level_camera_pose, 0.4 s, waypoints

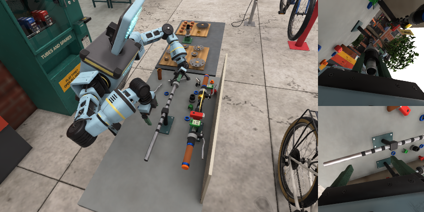R -78 725 646, 19 97 13, 28 -18 94, 110. L 74 856 1055, -31 -1 -95, 48 -87 -15, 35. Base. Camera 987, -5 72 69, 100 6 0
R480681412519597513528482594110 L518714514469499405548413485035 B500500500

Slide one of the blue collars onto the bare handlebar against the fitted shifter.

L518714514469499405548413485052
